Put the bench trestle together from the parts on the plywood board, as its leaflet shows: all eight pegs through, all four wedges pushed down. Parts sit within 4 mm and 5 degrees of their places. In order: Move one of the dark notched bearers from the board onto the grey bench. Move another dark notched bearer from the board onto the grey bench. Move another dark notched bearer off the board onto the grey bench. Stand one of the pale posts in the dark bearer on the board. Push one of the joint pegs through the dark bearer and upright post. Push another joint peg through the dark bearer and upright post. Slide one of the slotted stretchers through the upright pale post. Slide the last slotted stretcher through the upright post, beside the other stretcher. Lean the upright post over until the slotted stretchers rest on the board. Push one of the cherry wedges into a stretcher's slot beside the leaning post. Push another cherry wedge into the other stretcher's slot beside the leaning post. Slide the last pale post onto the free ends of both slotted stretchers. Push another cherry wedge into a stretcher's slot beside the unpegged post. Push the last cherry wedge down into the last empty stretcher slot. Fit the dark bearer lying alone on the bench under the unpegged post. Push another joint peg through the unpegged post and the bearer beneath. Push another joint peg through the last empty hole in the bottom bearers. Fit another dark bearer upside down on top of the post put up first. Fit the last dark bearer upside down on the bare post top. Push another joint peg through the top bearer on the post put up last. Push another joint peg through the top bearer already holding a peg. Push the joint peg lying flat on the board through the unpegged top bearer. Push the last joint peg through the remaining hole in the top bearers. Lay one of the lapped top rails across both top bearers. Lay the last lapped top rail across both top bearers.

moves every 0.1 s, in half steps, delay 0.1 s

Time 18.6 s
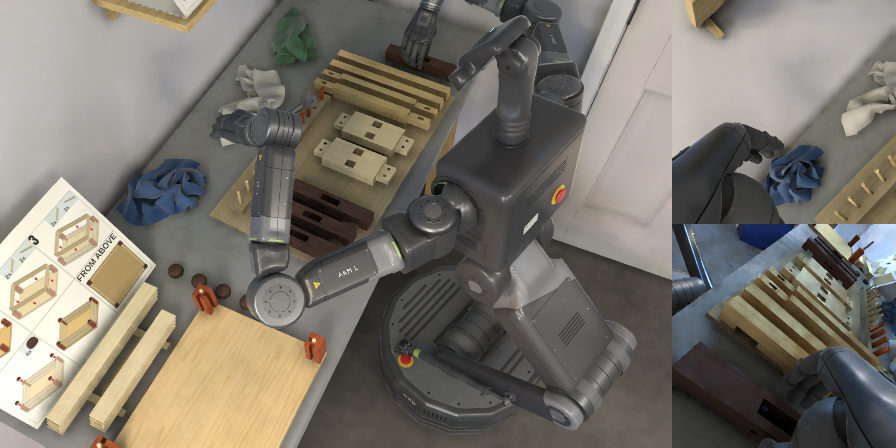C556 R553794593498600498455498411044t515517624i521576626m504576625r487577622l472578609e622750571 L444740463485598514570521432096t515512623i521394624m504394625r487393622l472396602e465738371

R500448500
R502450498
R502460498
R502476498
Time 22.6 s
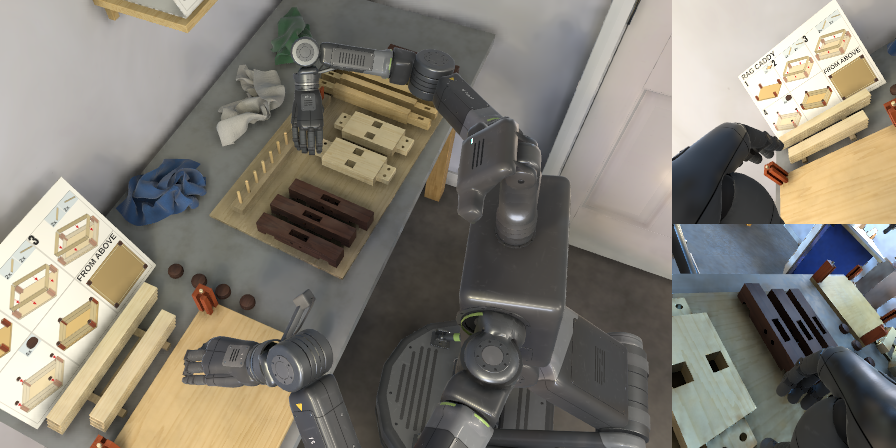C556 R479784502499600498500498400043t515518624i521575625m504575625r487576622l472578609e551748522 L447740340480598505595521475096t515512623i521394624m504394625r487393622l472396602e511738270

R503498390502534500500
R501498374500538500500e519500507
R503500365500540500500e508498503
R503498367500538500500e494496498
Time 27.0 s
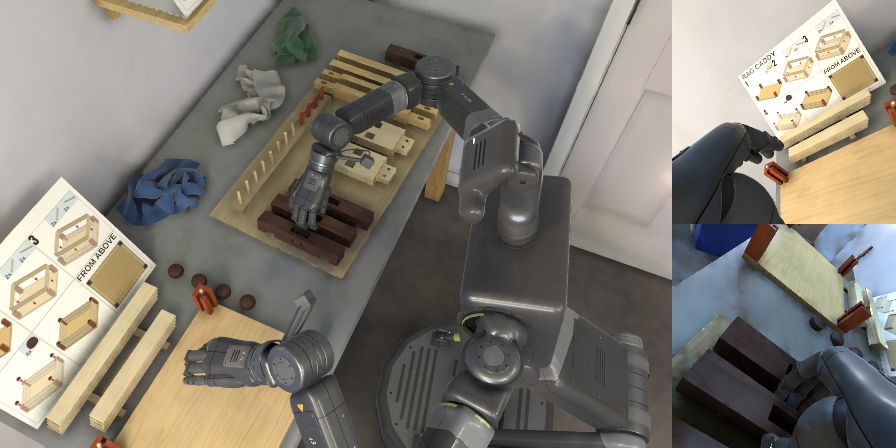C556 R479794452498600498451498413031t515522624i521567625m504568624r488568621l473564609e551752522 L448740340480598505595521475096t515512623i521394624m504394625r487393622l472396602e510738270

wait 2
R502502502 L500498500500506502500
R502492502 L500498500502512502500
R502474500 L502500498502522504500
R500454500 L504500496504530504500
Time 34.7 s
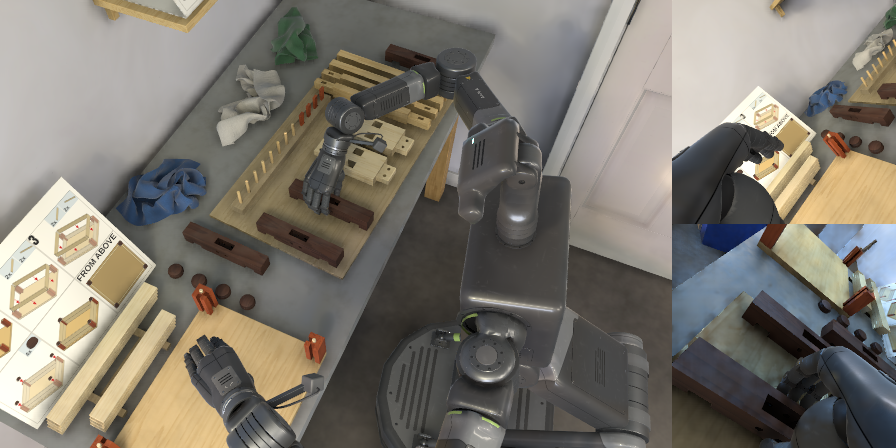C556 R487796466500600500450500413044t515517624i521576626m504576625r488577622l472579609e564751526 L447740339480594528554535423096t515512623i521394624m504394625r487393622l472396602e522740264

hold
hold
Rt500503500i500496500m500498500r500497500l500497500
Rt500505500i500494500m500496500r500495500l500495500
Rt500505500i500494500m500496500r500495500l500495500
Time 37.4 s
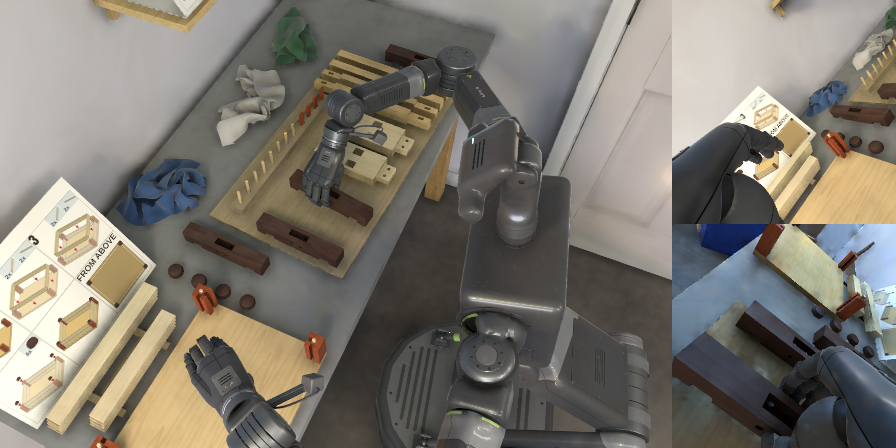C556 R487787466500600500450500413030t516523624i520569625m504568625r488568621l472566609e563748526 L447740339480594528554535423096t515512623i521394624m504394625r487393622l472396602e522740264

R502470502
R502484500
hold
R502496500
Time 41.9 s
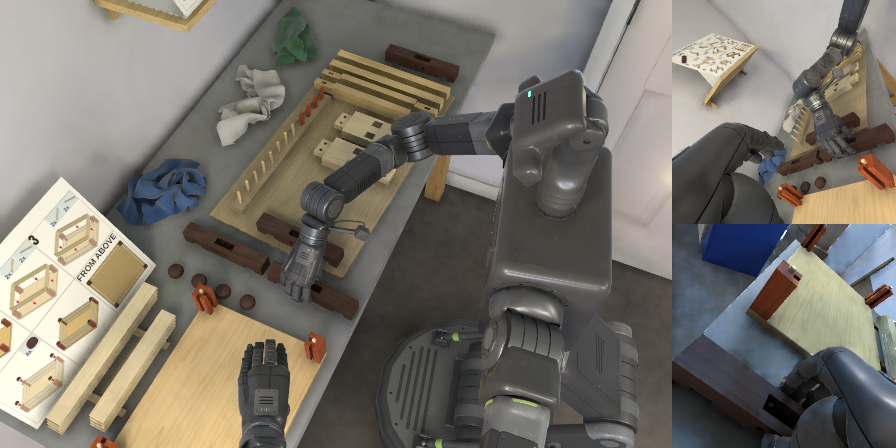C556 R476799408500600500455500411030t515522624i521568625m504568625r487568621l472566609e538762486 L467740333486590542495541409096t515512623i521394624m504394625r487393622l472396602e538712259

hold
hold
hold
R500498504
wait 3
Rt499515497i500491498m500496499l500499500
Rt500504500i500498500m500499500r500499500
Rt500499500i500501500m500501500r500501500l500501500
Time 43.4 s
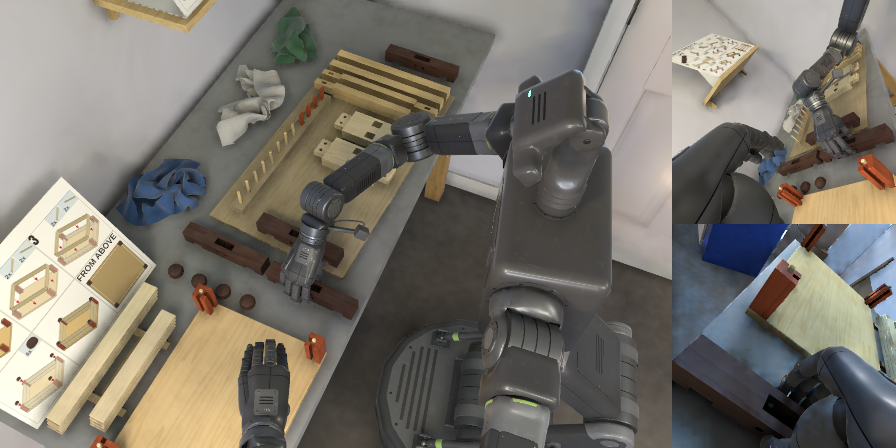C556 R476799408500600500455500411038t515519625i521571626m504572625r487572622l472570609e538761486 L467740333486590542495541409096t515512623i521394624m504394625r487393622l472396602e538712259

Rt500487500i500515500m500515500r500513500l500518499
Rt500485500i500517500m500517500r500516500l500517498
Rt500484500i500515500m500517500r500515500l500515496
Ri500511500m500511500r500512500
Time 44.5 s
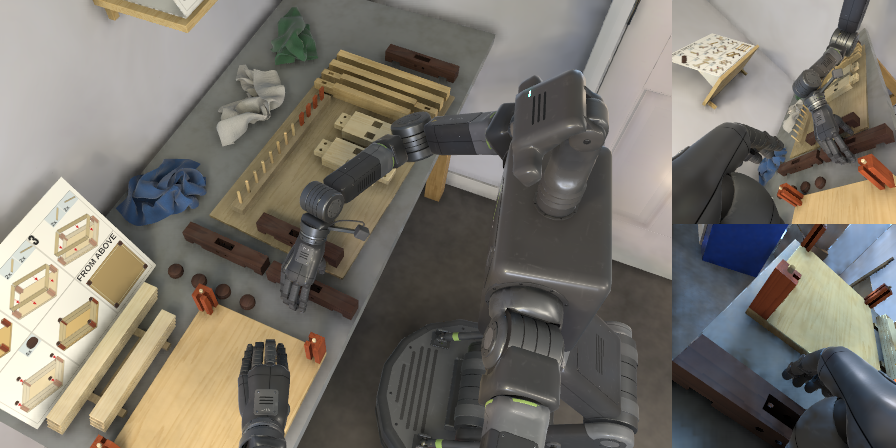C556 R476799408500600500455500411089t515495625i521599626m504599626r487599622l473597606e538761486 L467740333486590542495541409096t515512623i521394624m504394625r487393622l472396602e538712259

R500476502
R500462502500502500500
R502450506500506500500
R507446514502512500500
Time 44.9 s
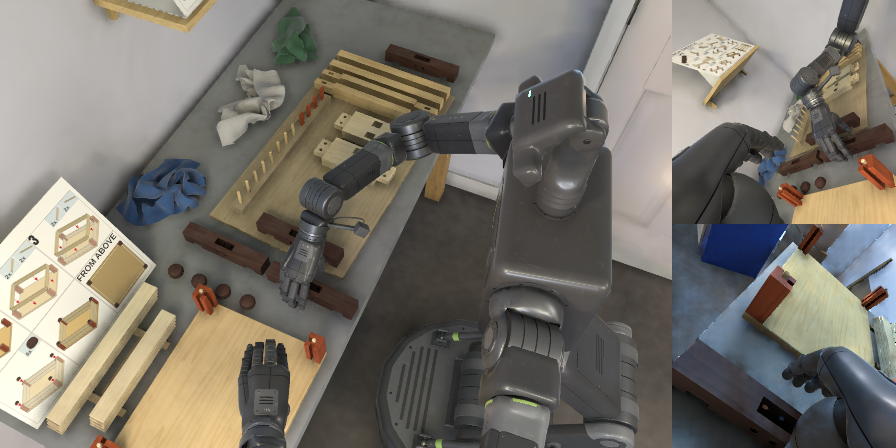C556 R476794408500600500454500411089t515495625i521599626m504599626r487599622l473597606e537759487 L467740333486590542495541409096t515512623i521394624m504394625r487393622l472396602e538712259

R508448528502524500500
R511456539504536498500
R516468551504550498500
R518474559506558498500
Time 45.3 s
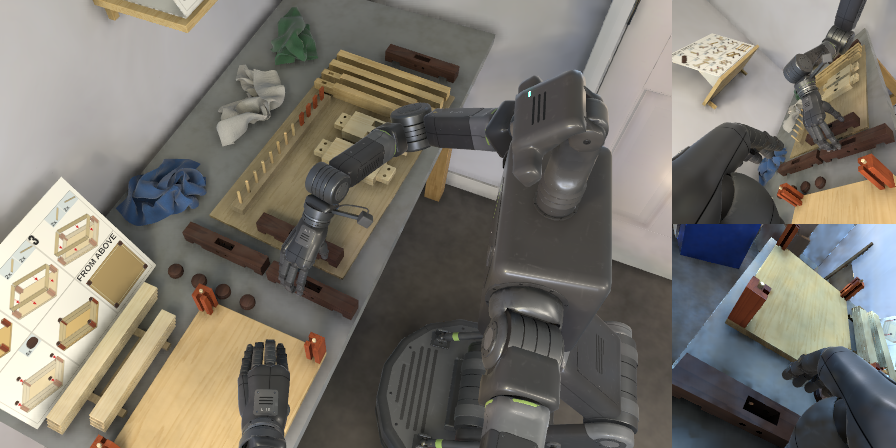C556 R478785414501600502438502421089t515495625i521599626m504599626r487599622l473597606e539757492 L467740333486590542495541409096t515512623i521394624m504394625r487393622l472396602e538712259

R520478563506560496500
R518480563506562496500
R518482563506562496500
R518484563506562498500e513490519
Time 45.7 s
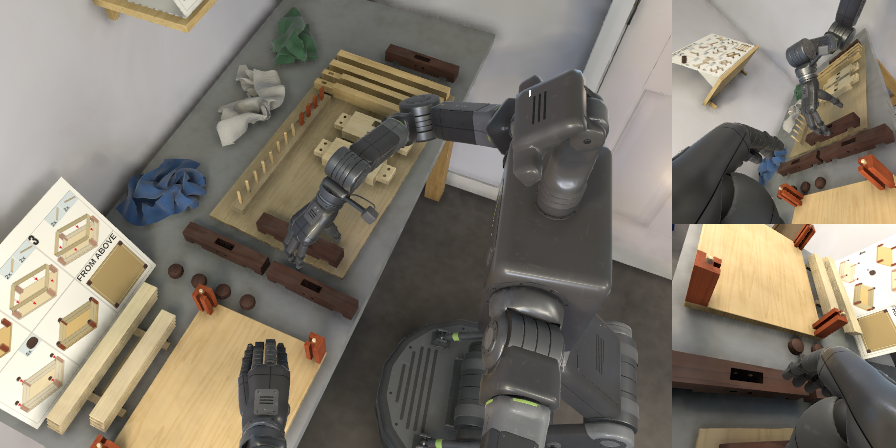C556 R481781426504600504412506453089t515495625i521599626m504599626r487599622l473597606e544756497 L467740333486590542495541409096t515512623i521394624m504394625r487393622l472396602e538712259

R518488565508562495500
R518494565508562495500
R518498565506562496500
R518500565506562498500
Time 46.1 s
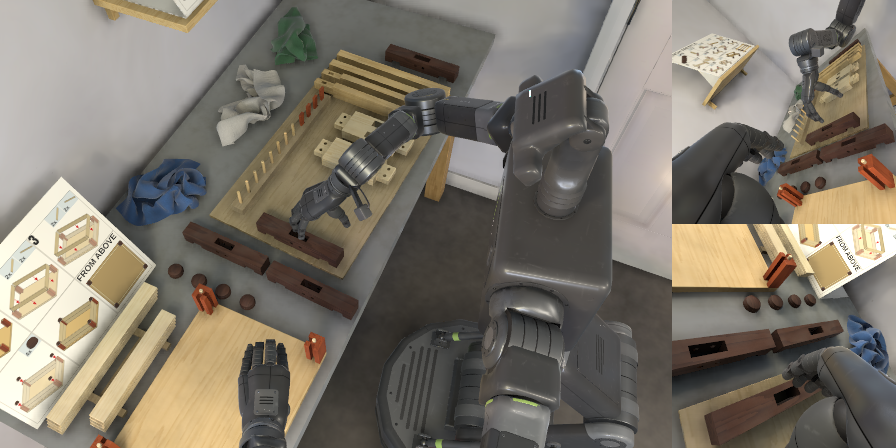C556 R485779438509599505401509494089t515495625i521599626m504599626r487599622l473597606e546755500 L467740333486590542495541409096t515512623i521394624m504394625r487393622l472396602e538712259

R518498565506562496500
R518498563508562495500e500494504
R516500563508560495500e497472516
R516500565508562495500e494452526
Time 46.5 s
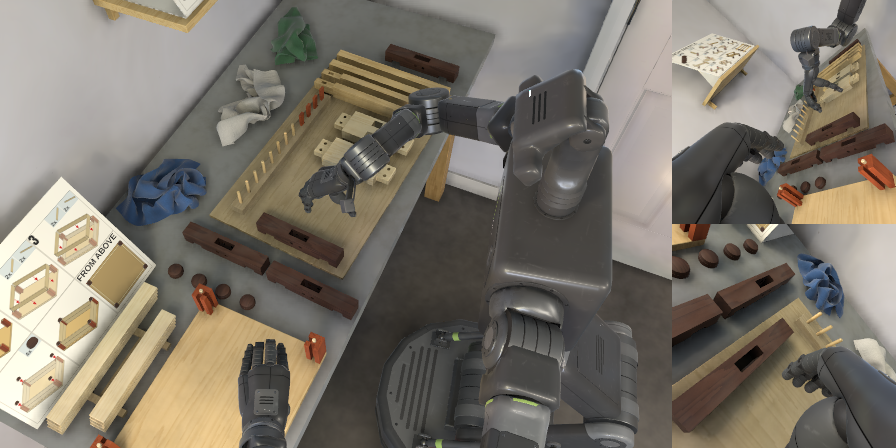C556 R489779451513599504407510536089t515495625i521599626m504599626r487599622l473597606e547754502 L467740333486590542495541409096t515512623i521394624m504394625r487393622l472396602e538712259

R518500565506562496500e494444530
R518498565506562496500e492432533
R518498565506562496500e492418535
R519498567506562498500e494412530
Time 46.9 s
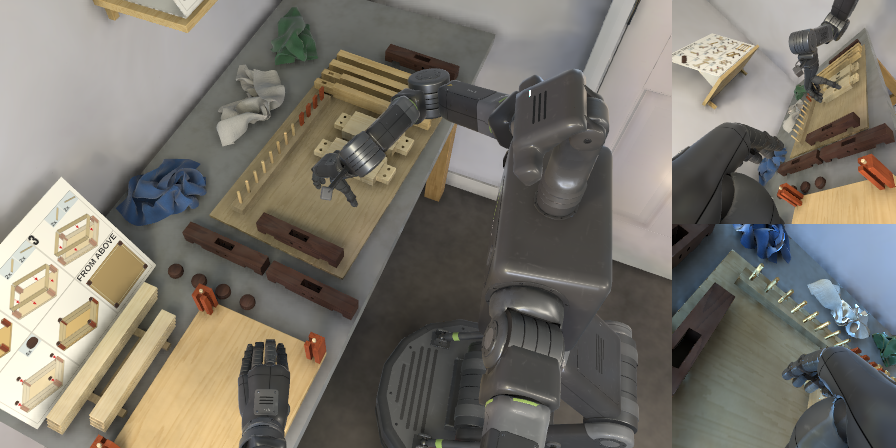C556 R492779463517599502430510571089t515495625i521599626m504599626r487599622l473597606e546741509 L467740333486590542495541409096t515512623i521394624m504394625r487393622l472396602e538712259

R519500567506562498500e498420524
R519502567506562496500e499430518
R518506565506562496500e501444514
R518510565506562496500e505458512
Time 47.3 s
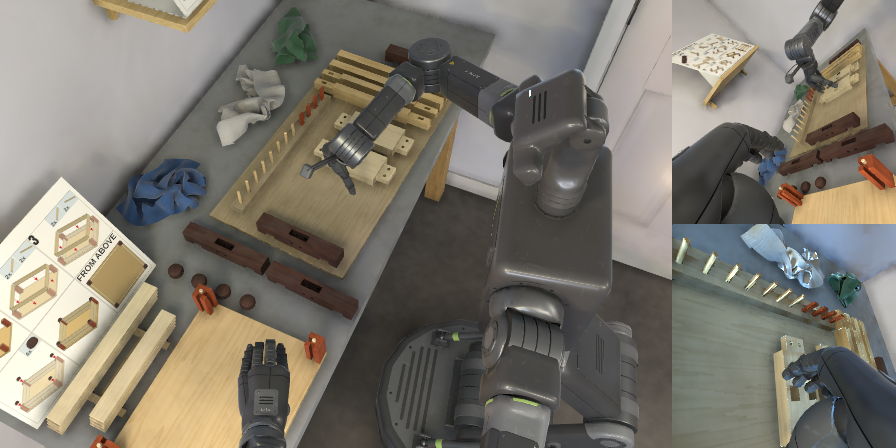C556 R495779476519598498466508594089t515495625i521599626m504599626r487599622l473597606e546727513 L467740333486590542495541409096t515512623i521394624m504394625r487393622l472396602e538712259

R518514565506562498500e507472510
R519518567506562498500e509480507
R518522565506562496500e509484507
R518520563506560496500e502476504
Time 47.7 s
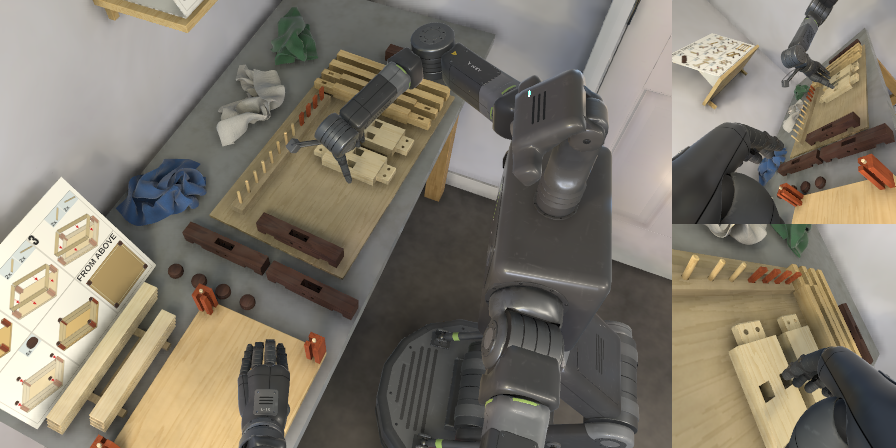C556 R499783488519598494508505600089t515495625i521599626m504599626r487599622l473597606e548722515 L467740333486590542495541409096t515512623i521394624m504394625r487393622l472396602e538712259

R518520559506554498500e502472504
R516514551506546498500e500472502
R513510537504534498500e502482502
R508506524502522500500e502490502
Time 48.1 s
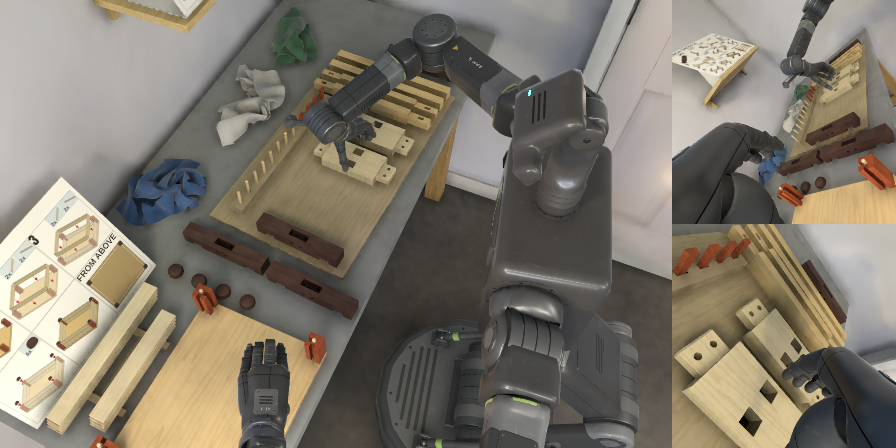C556 R502786499519598491543501590089t515495625i521599626m504599626r487599622l473597606e548717515 L467740334486590542495541409096t515512623i521394624m504394625r487393622l472396602e538712259

R505504512500510500500e500496500
hold
R500498500500500500500
hold
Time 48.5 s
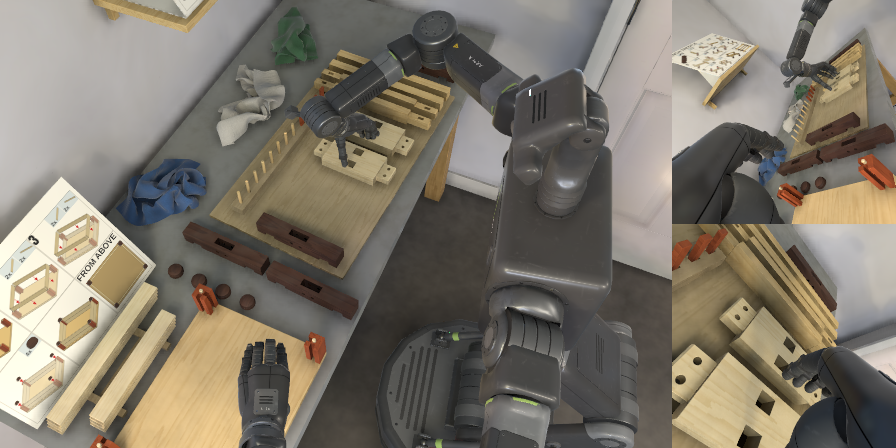C556 R502787501518598490549500587089t515495625i521599626m504599626r487599622l473597606e548717515 L467740334486590542495541409096t515512623i521394624m504394625r487393622l472396602e538712259

hold
R502502500
R502508500e496496498
R502518500e490492495
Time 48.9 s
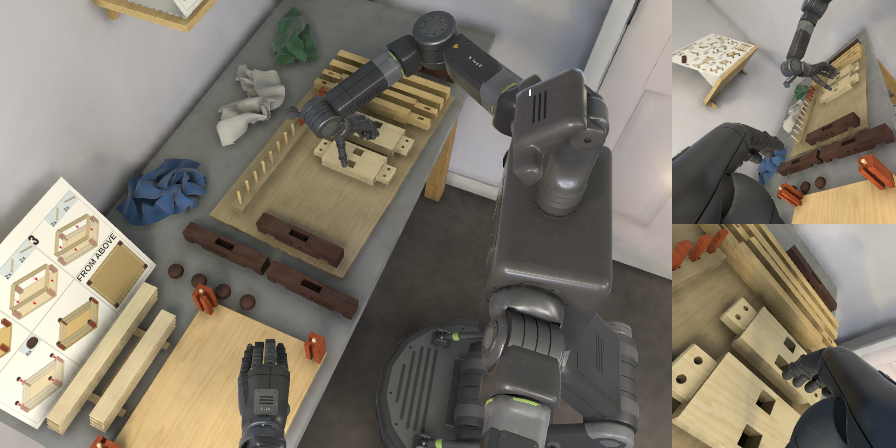C556 R502788501518598490549500587089t515495625i521599626m504599626r487599622l473597606e548717515 L467740334486590542495541409096t515512623i521394624m504394625r487393622l472396602e538712259

R500526500e487496493
R500532500
R500534500
R502532502
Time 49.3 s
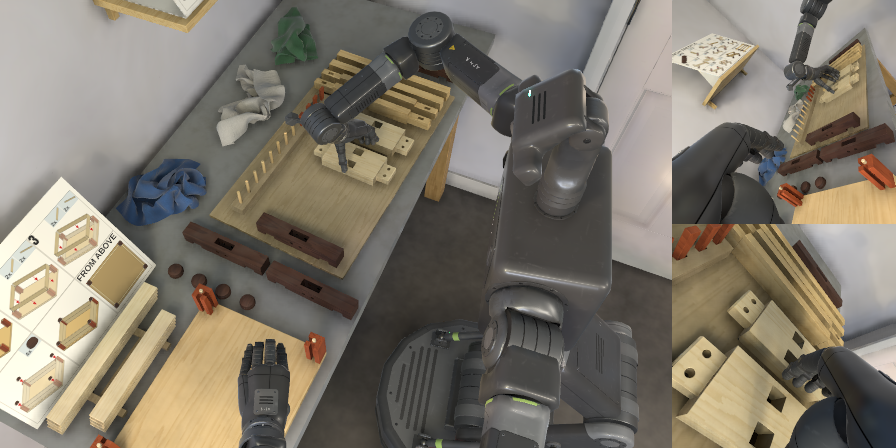C556 R502794501518598490549500587089t515495625i521599626m504599626r487599622l473597606e546717514 L467740333486590542495541409096t515512623i521394624m504394625r487393622l472396602e538712259

R502526502
R502518502
R500512500
hold
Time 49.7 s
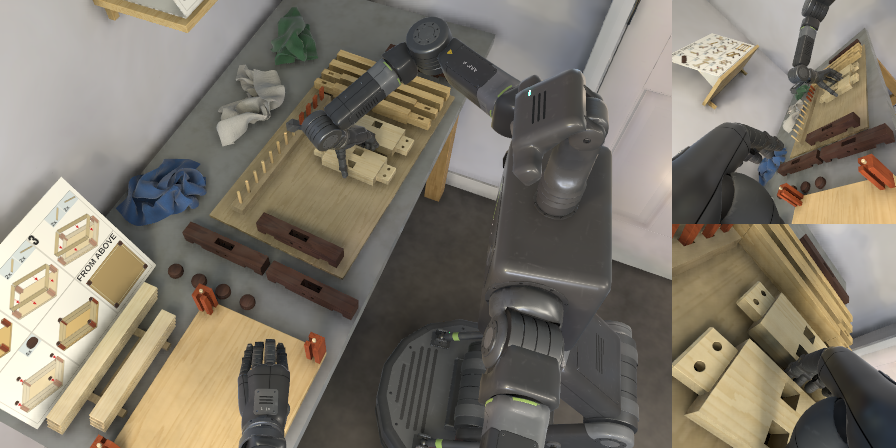C556 R502798501518598490549500587089t515495625i521599626m504599626r487599622l473597606e546719514 L467740334486590542495541409096t515512623i521394624m504394625r487393622l472396602e538712259

hold
hold
Rt500503500i500498500m500497500r500497500l500496502
Rt500505500i500497500m500496500r500496500l500495502
Ri500497500m500496500r500496500l500495502
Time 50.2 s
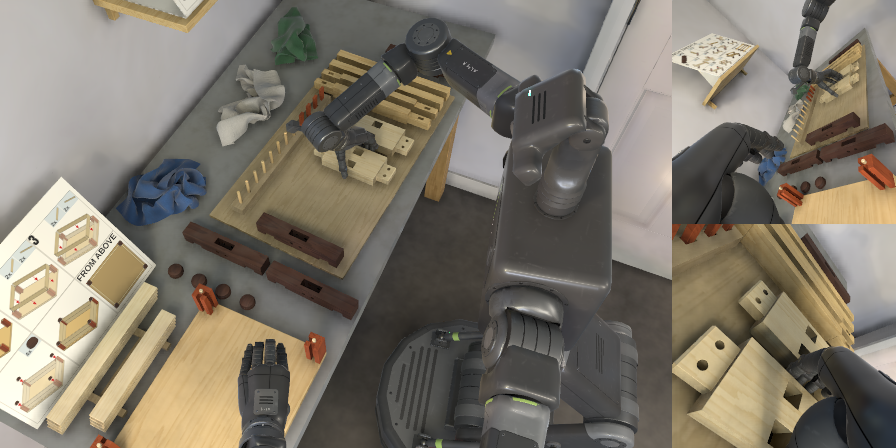C556 R502798501518598490549500587084t515498625i521597626m504596626r487597622l473593608e546720513 L467740334486590542495541409096t515512623i521394624m504394625r487393622l472396602e538712259

Rt500504500i500497500m500495500r500496500l500495501
Rt500504500i500497500m500495500r500496500l499495501
Rt500504500i500497500m500500499r500496500l499497500
Rt500499500i500497500m500501500r500495500l499500499
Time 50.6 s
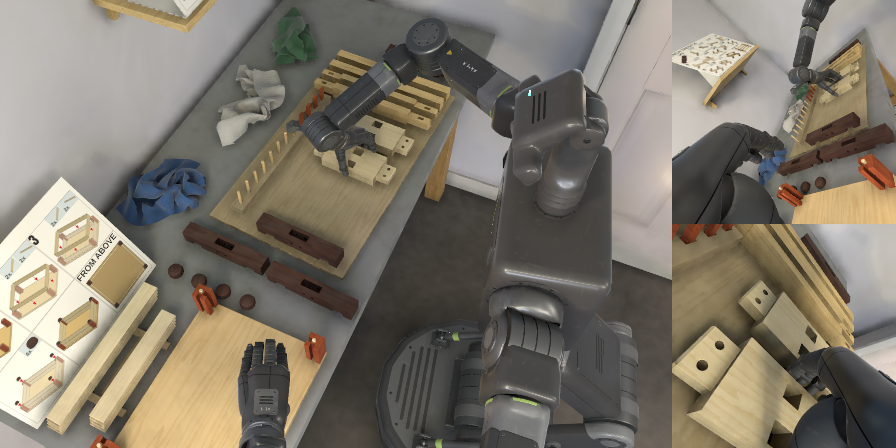C556 R502798501518598490549500587078t515501624i521593626m504593625r487593622l473583611e546720514 L467740334486590542495541409096t515512623i521394624m504394625r487393622l472396602e538712259

Rt500507501i500499500m500498500r500499500l499508498
Rt501519500i500493500m500494500r500498500
Rt501531499i500488501m500492500r500497500
Rt501531498i500486501m500492500
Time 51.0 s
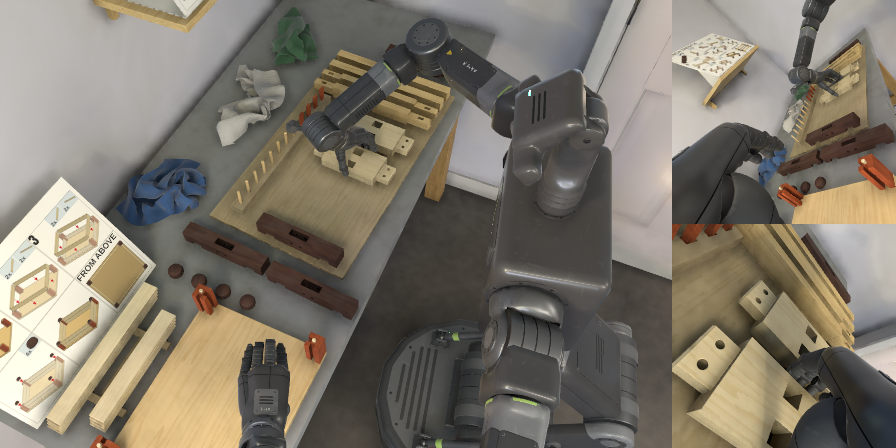C556 R502798500518598490549500587075t516503625i521593626m504593625r487593622l472591609e546720514 L467740333486590542495541409096t515512623i521394624m504394625r487393622l472396602e538712259

Rt501530497i500485500m500490499r501495500l500499500
hold
hold
hold
R502490502e500500500 L484498505e473578512
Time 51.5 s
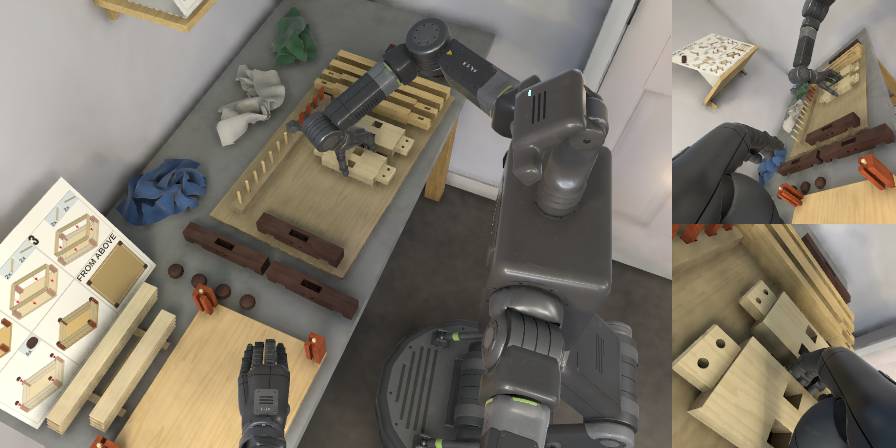C556 R502798501518598490549500587074t516503625i521592625m504592625r488592621l473586610e546720514 L467740334486590542495541409096t515512623i521394624m504394625r487393622l472396602e538712259

R502480502e502488502 L463498511
R500462500e504478504 L431500519502502500500e408642560
R498448498500500502500t499530498i500485501e504464504 L413498524e397598575
R498438494498496506500e511454507 L420498528
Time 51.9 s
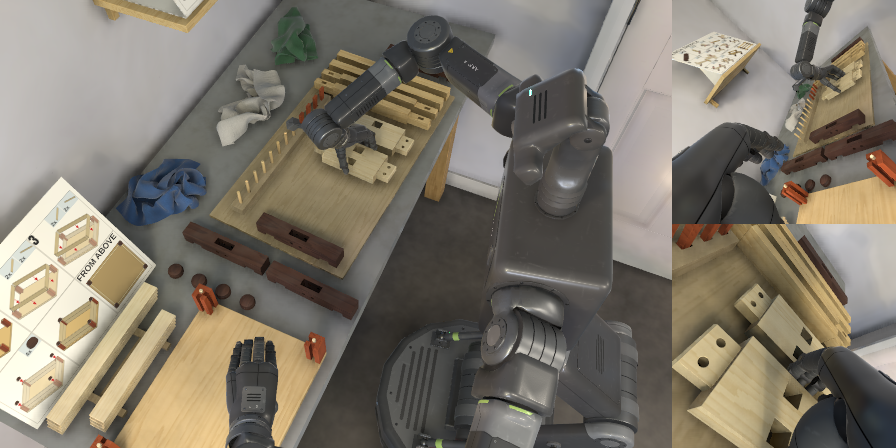C556 R502794500518598490549500587074t516503625i521592625m504592625r488592621l473586610e546716514 L458740335487590542494542409096t515512623i521394624m504394625r487393622l472396602e523735268

R495438486497490512500e515458509 L443496522
R490444473494482522500e523466512 L475496510
R487454459492476533500 L494498502
R481460449489470543500
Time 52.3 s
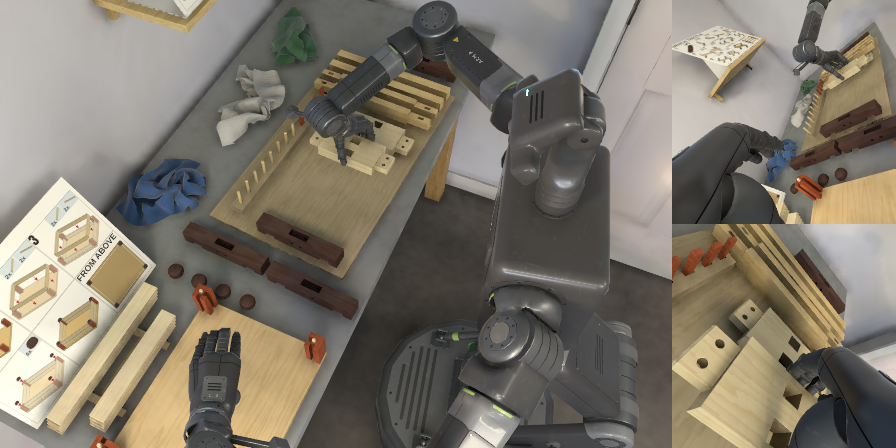C556 R500783497508599488541507591074t516503625i521592626m504592625r488592621l473586610e551709517 L447740339487590542494542409096t515512623i521394624m504394625r487393622l472396602e515738275

R476468443487466547500
R472470444487462549500
R472472444487462549500
R474472444485462549500
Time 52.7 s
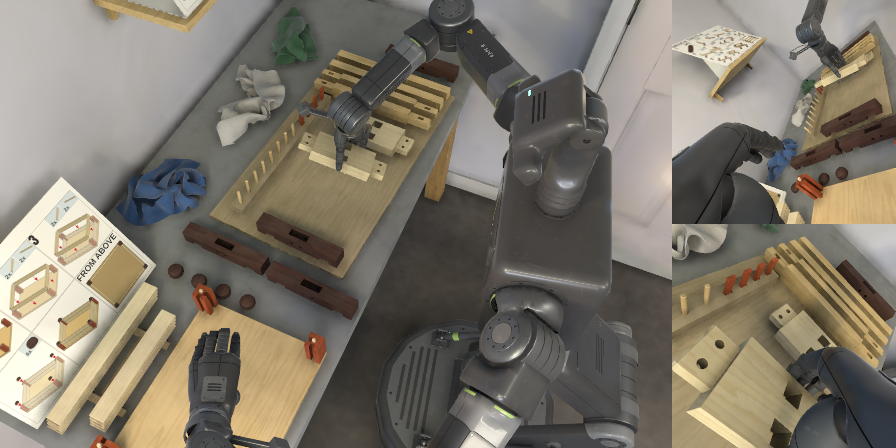C556 R494777485481596479513524596074t516503625i521592626m504592625r488592621l473586610e559708521 L447740339487590542494542409096t515512623i521394624m504394625r487393622l472396602e515738275

R474474444485464549500
R474472444485464549500t499530497
R472472444487464551500
R472474446487464549500
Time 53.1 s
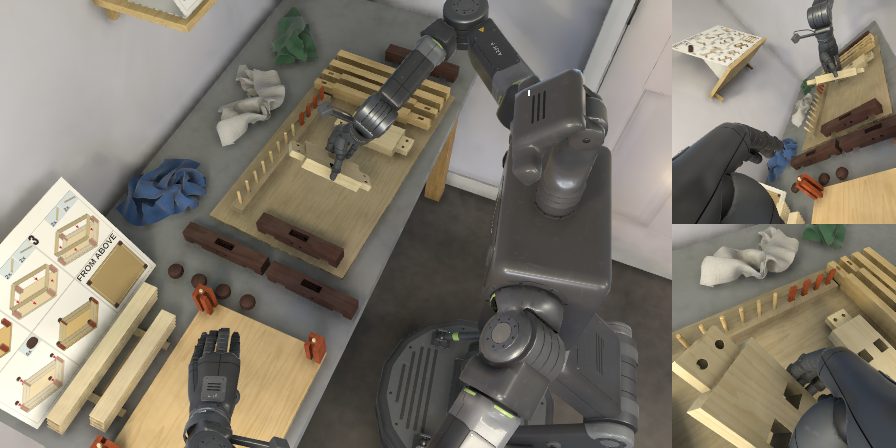C556 R487772473458583463480532593074t515503625i521592626m504592625r488593621l473586610e567711524 L447740339487590542494542409096t515512623i521394624m504394625r487393622l472396602e515738275

R470476444487462551500
R468476446485462551500
R468476446485464549500
R468476446485464549500
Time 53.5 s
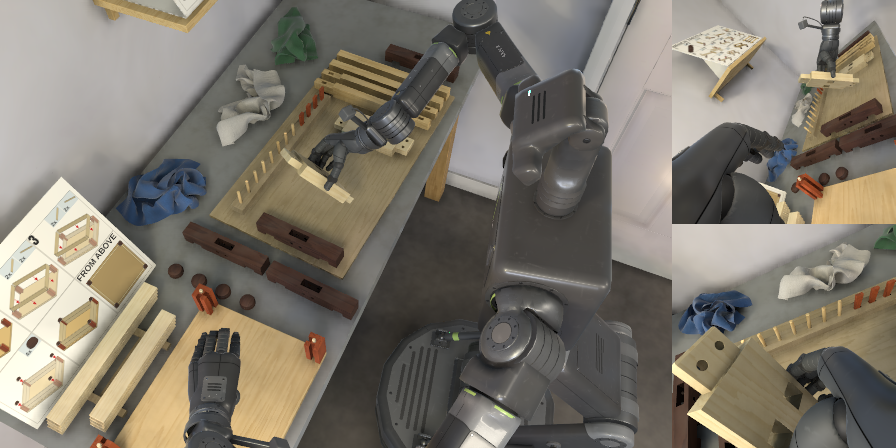C556 R480766461445562444447527581074t514503625i521592626m504593625r488593621l473586610e572717525 L447740339487590542494542409096t515512623i521394624m504394625r487393622l472396602e515738275

R468478444487464549500
R468480446487464549500e508568493
R466480446487464549500e505590488
R471490456487468543500t502529497r500495501e507596481
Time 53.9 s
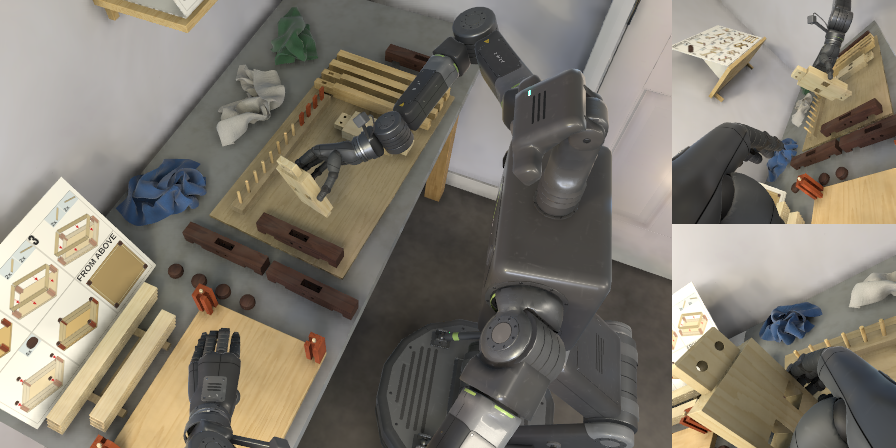C556 R474761449445538425423512562074t514503625i521592626m504593625r488593621l473587610e573729524 L447740339487590542494542409096t515512623i521394624m504394625r487393622l472396602e515738275

R478502465490476535500e502592476
R485518479494484522500e508580475
R491528489495492512500e510568477
R498524496e511548483
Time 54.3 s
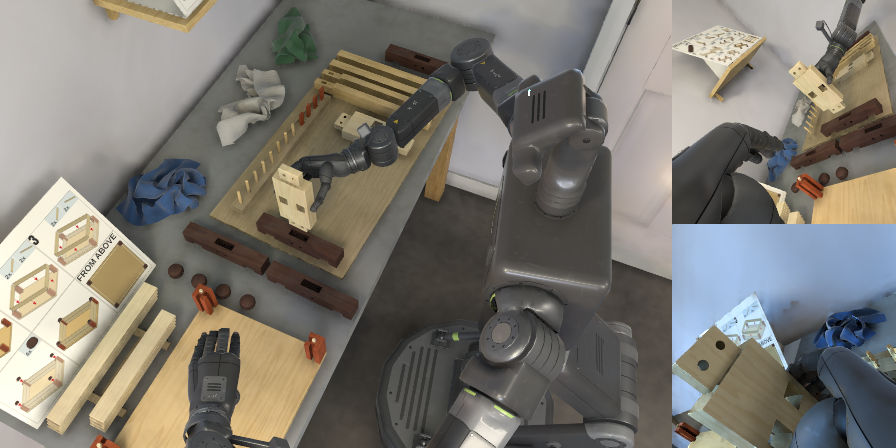C556 R470762442452523415413498549074t514503624i521592626m504593625r487593622l473587610e574744520 L447740339487590542494542409096t515512623i521394624m504394625r487393622l472396602e515738275

R500518500e509532489
R502508502
hold
R502498500
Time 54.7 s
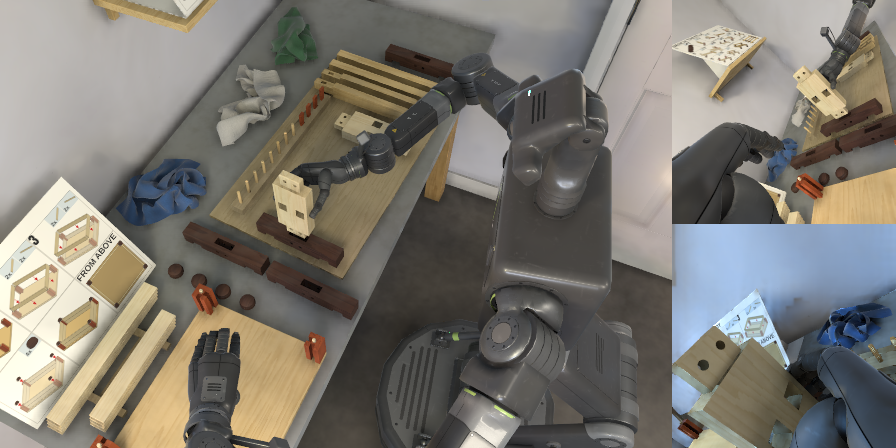C556 R470765442452521415413497549074t514503624i521592626m504593625r487593622l473587610e575748518 L447740339487590542494542409096t515512623i521394624m504394625r487393622l472396602e515738275

Rt503530498m501490500r500496500
hold
hold
hold
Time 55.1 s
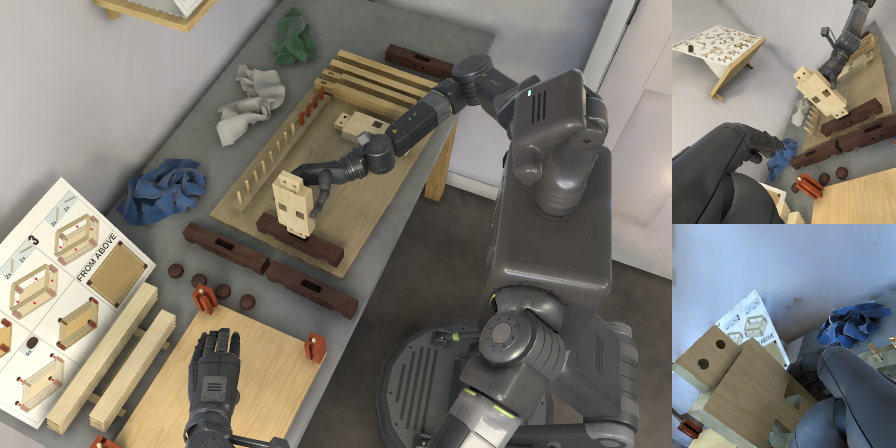C556 R470765442452521415413497549074t515503625i521592626m504593625r487593622l473587610e575748518 L447740339487590542494542409096t515512623i521394624m504394625r487393622l472396602e515738275

R502500500
hold
R504504498e506514494
R504504498e508518493
R504508498
